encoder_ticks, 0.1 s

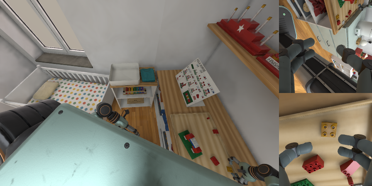R joints -15 48 65 57 -59 139, 277 -595 43, 0 1 -100, -95 -32 0, 41, tips 0 -30 129, 12 28 130, -12 28 130. L joints -38 15 139 59 -94 103, 192 92 272, -10 -72 -68, -3 -68 73, 39, tips 0 29 146, 12 -28 147, -12 -28 147. Torso joints 920. Base. Camera 115 25 868, 50 21 -84, 39 -92 0
1873,2595,2787,2697,1375,3634,41,0,-30,129,12,28,130,-12,28,130,1617,2214,3629,2715,977,3220,39,0,29,146,12,-28,147,-12,-28,147,920,0,0,2048

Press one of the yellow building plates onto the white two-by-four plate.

1890,2593,2741,2707,1387,3664,41,0,-30,129,12,27,131,-12,29,131,1616,2214,3629,2716,977,3220,39,0,29,146,12,-28,146,-12,-28,146,920,0,0,2048
